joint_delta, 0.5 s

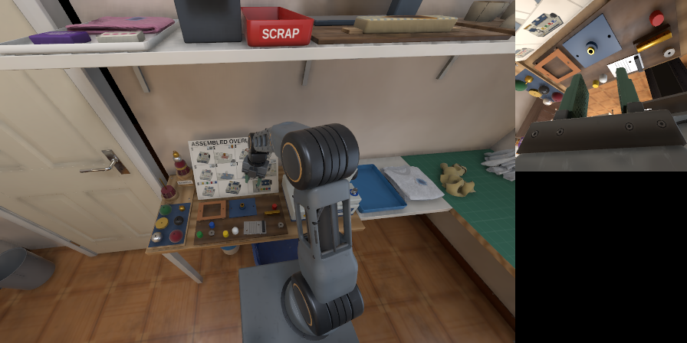R joints -10 24 104 10 54 29, 489 105 191, -6 13 -99, -42 -90 -10, 40. Torso joints 521. Base. Camera 19 155 749, 68 -10 -73, -14 -99 0

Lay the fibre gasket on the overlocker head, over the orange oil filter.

R321620438417418534500 B500500500
